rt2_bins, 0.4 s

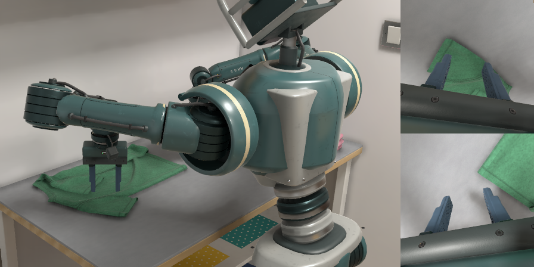R 481 -221 873, 2 2 -100, 64 76 3, 52. L 433 182 874, 2 1 -100, 64 76 2, 51. Base. Camera -604 983 1545, 62 -69 -37, -74 -67 4

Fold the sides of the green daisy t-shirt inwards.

0 134 140 118 130 126 79 136 127 116 117 130 128 79 136 128 128 128
